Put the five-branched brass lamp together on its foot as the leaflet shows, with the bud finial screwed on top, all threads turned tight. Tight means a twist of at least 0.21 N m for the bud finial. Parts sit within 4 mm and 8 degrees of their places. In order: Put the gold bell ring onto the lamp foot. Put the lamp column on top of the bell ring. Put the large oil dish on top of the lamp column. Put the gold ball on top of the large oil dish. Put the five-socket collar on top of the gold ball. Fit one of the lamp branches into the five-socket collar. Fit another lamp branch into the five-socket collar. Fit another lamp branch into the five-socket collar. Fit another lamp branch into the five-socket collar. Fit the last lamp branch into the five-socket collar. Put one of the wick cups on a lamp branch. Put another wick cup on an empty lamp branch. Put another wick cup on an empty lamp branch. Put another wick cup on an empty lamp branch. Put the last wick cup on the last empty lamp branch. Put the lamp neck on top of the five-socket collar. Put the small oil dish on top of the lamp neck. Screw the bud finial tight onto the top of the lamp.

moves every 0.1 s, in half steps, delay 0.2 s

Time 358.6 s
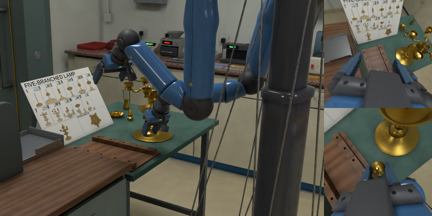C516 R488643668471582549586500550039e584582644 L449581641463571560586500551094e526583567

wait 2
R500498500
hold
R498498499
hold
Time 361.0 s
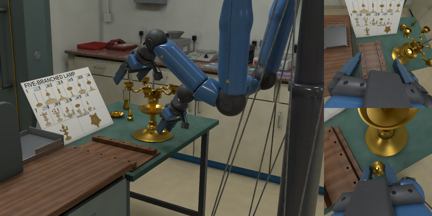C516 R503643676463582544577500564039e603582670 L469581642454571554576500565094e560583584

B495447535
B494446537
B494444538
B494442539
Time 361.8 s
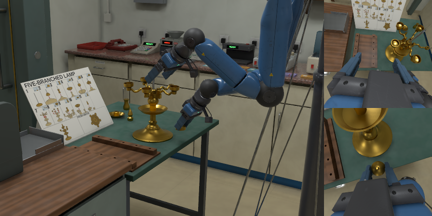C516 R522643691454582535561500579039e621582708 L497581650443571542560500580094e598583615

B494438542
B494438542
R498500499 B494437542
B494438541
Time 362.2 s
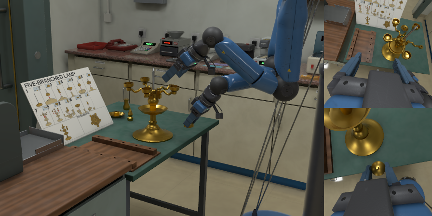C516 R532643701450582528550500587039e627582731 L511581658438571534549500587094e616583635

B494438541
B494439541
B494440540
B494442539
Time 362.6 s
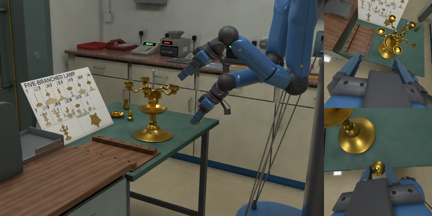C516 R539643712447582522539500592039e630582754 L524581667434571526537500593094e632583658

L498500499 B494443538
B495445537
B495447536
B495449534
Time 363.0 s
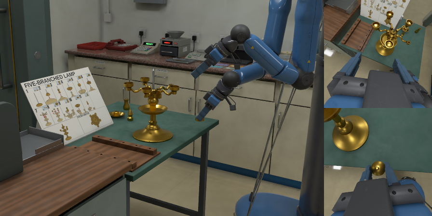C516 R545643724445582515527500596039e630582775 L536581677432571518526500597094e643583680

B495451533
B495453531
B495456529
B495460527
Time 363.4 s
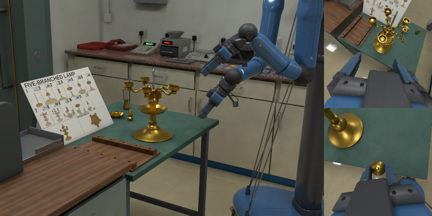C516 R549643734444582509517501599039e628582794 L544581687430571511516500599094e651583701

B496463526
B496465524
B496468521
B496472518
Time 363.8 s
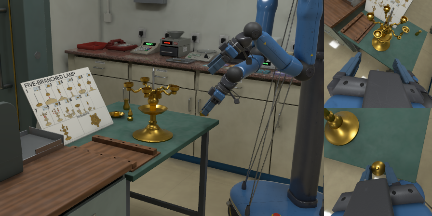C516 R551643742443582505509501600039e625582808 L551581695430571505507500600094e655583717

B497476516
B498480514
B498483511
B498487509
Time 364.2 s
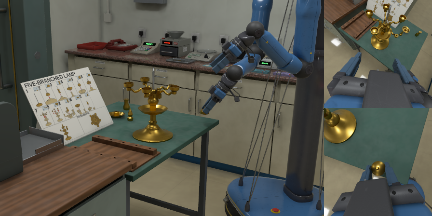C516 R552643748443582502504501600039e623582817 L554581701429571501502500600094e657583728

B499491507
B500495504
B500496502
B502491508
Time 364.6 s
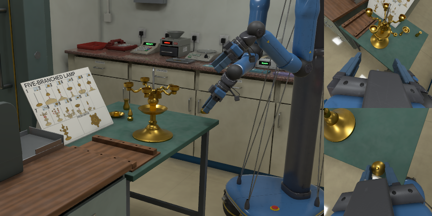C516 R552643751443582500501501600039e622582821 L556581703429571499499500600094e658583732

B507480519
B513467530
B517457540
B520449547
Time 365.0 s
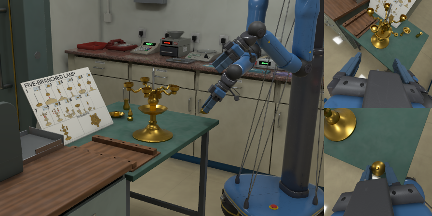C516 R551643751442582498497500600039e615582826 L557581703429571497495500600094e656583739

B522444552
B523443554
B522446553
B520450549
